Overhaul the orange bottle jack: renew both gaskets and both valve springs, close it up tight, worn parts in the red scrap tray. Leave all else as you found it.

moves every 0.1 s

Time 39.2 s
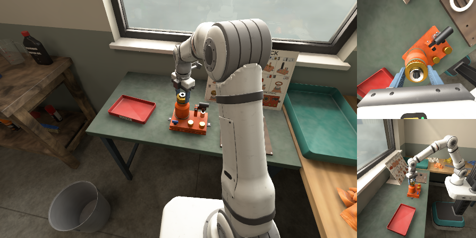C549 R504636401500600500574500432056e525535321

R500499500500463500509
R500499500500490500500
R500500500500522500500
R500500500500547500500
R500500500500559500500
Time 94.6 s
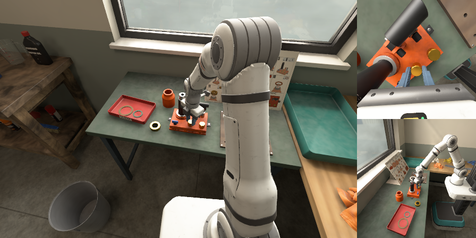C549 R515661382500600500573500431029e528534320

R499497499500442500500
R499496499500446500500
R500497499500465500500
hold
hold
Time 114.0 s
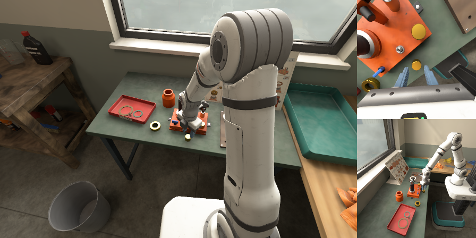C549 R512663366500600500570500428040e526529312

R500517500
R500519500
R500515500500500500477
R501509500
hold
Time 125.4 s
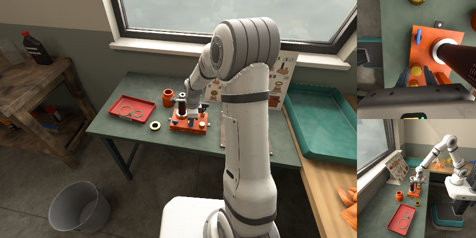C549 R515661382500600500497500600038e528534320

R500500500500440500500
R500500500500440500500
R500500500500440500500
R500500499500439500500
R500499499500439500500
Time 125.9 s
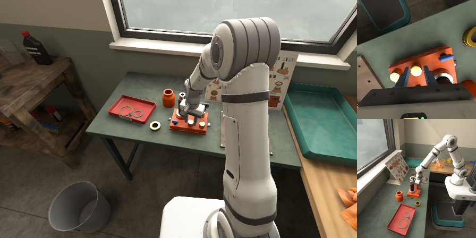C549 R515662382500600500405500532038e528534320

R500499500500440499500
R500500500500440499500
R500500500500440500500
R500500500500440500500
R500500500500440500500
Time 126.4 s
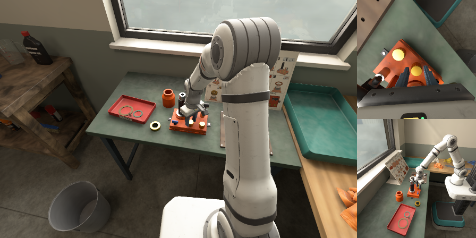C549 R515661382500600500429500429038e528534320

R500500500500439499500
R500500500500439499500
R500499500500440500500
R500499500500440500500
R500500500500440500500
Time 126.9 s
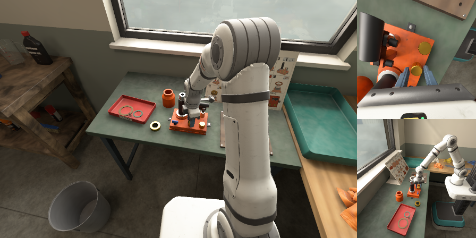C549 R515661382500600500532500405038e528534320

R500500500500440499500
R500500500500440499500
R500500500500439500500
R500500499500443500479
R500500499500464500500
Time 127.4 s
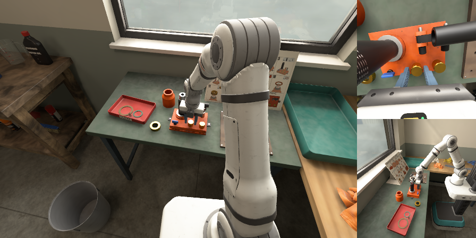C549 R515662382500600500599500485036e528534320

R500499500500490500500
R500499500500522500500
R500500500500547500500
R500500500500558500500
R500500500500560500500
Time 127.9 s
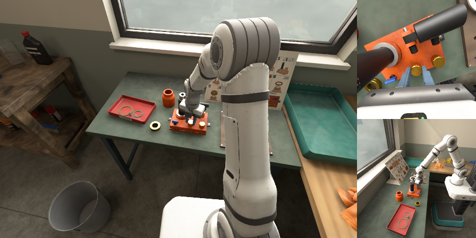C549 R515662382500600500583500444029e528534320

R500500500500560501500
R500500500501561501500
R500500500501561500500
R500500500500560500500
R500500500500560500500
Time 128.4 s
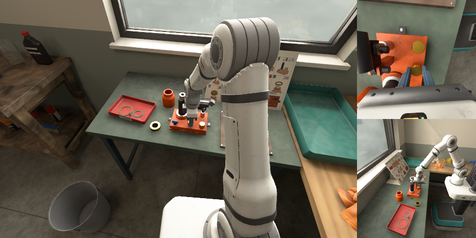C549 R515662382500600500487500401029e528534320

R500500500501561500500
R500500500501561500500
R500500500501560500500
R500500500501560500500
R500500500501560500500
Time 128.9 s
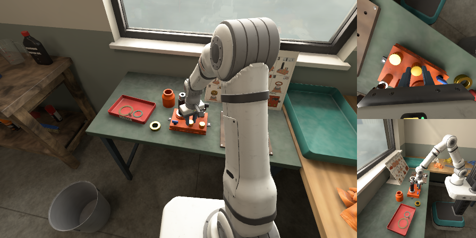C549 R515662382500600500405500468029e528534320

R500500500500560500500
R500500500500561501500
R500500500500561501500
R500500500500560500500
R500500500501560500500
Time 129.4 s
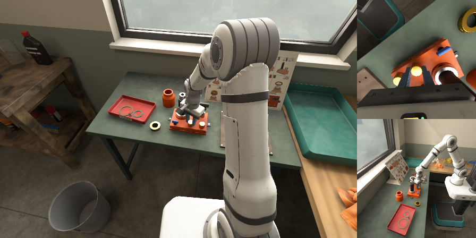C549 R515662382500600500422500563029e528535321

R499499500501561501500
R499499500501561501500
R499499500501556501510
R499499500501536500509
R499499500501510500500
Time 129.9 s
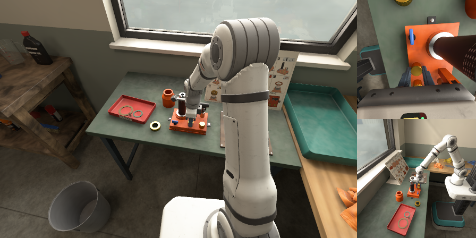C549 R515662382500600500519500598029e528534320

R499499500501478501500
R499499500500453501500
R500499500500441500500
R500500500500439500500
R500500500500440500500
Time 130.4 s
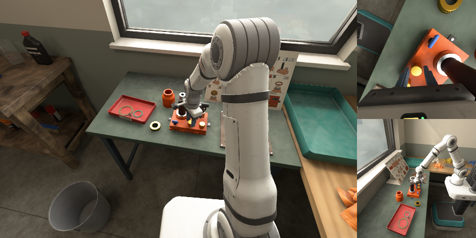C549 R515662382500600500445500584038e528534320

R500500500500440500500
R500500500500440500500
R500500500500440500500
R500500500500439500500
R500500500500439500500
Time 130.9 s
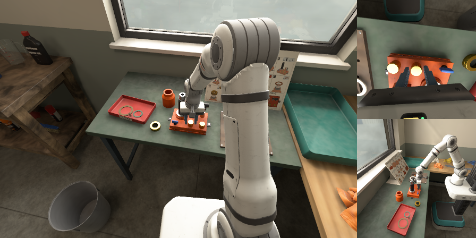C549 R515662382500600500401500488038e528534320

R500500500500440499500
R500500500500440499500
R500500499500440500500
R500499499500440500500
R500499500500440500500
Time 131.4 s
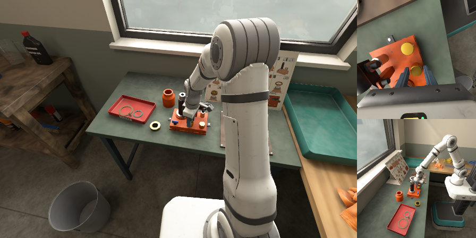C549 R515662382500600500467500406038e528534320

R500500500500439500500
R501500500500439500500
R501500500500440500500
R500500500500440500500
R500500500500440499500
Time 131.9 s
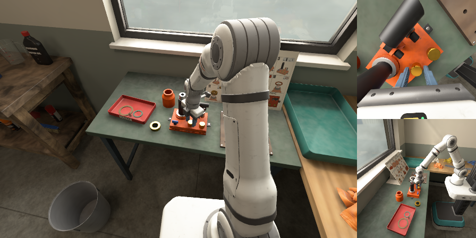C549 R515662382500600500570500429038e528534320

R500499500500440499500
R500499500500444500479
R500500500500463500500
R500500500500485500500
hold
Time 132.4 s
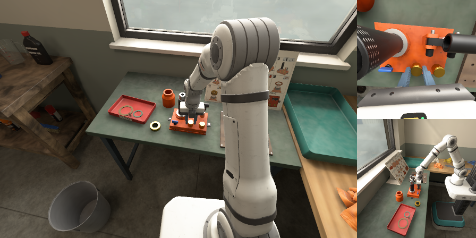C549 R515662382500600500600500498029e528534320

hold
hold
hold
R500500500500525501500
R500500500500549501500
R500500500500558500500
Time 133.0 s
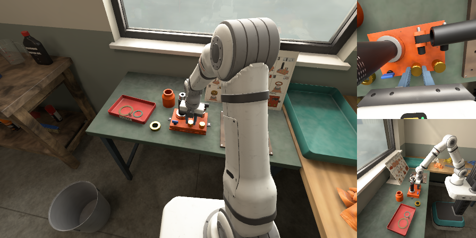C549 R515662382500600500593500464029e528534320

R500500500501559500500
R500500500501560501500
R499500500500559501500
R499500500500559501500
R499500500500559500500
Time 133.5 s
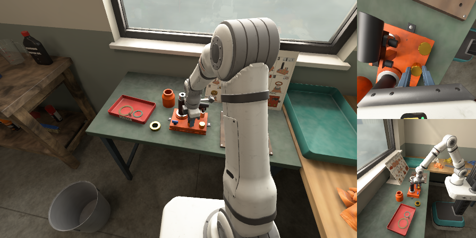C549 R515662382500600500511500401029e528535321

R499500500500560500500
R499500500501560500500
R499500500501559500500
R499500500501559501500
R499500500501559501500
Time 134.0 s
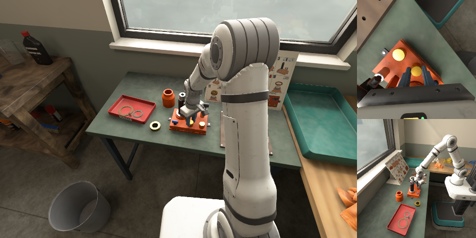C549 R515662382500600500417500444029e528534320

R500500500500559500500
R500500501500560500500
R500500501500560500500
R500500501501559500500
R500500501501559500500
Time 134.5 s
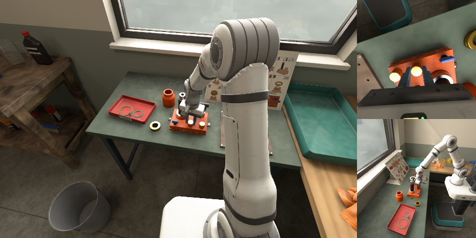C549 R515662382500600500413500548029e528535321

R500500500501560500500
R500500500501558501500
R500500500500551501500
R500500500500544501500
R500500500500535500500
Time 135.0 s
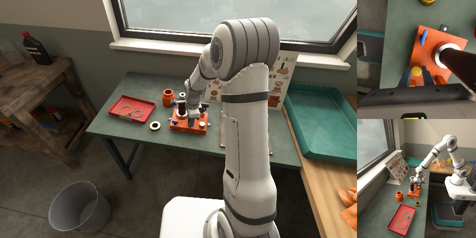C549 R515662382500600500483500599029e528535321

R500500500500526500500
R500500500500518500500
R500500500500512500500
hold
R500500500501503500500
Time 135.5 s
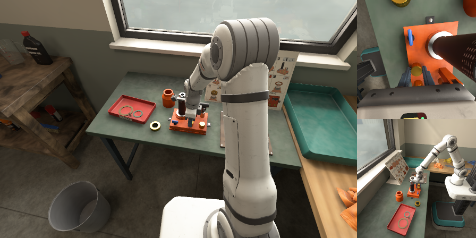C549 R515662382500600500519500598029e528535321

hold
R500500500500501500500
hold
hold
R500500500500508500500
R500500500500515500500
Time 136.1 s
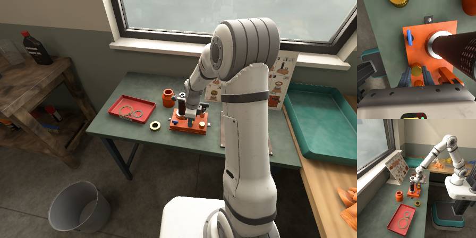C549 R515662382500600500524500597029e528534320

R500500500500512500500
hold
hold
R500500500500501500510
R500500500500501500509
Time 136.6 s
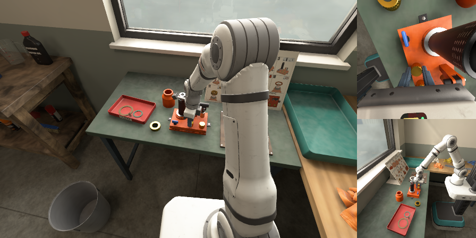C549 R515662382500600500534500594029e528535321

hold
hold
hold
hold
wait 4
R501488500
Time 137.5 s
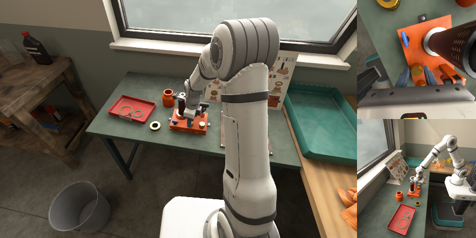C549 R515662382500600500534500594038e528535320

R503478499500503500500
R510474497500513500500
R520479496500522500503
R529488496500527500500
R532497494500528500500
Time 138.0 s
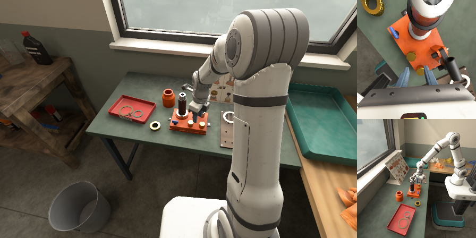C549 R525652381500600500563500578041e533529314

R524506496500519500500
R513511498500509500500
R505509499
hold
hold
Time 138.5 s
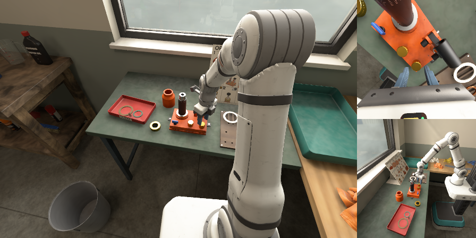C549 R530655380500600500573500569041e536530315

hold
hold
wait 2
R500507500
R500515500
R500516500
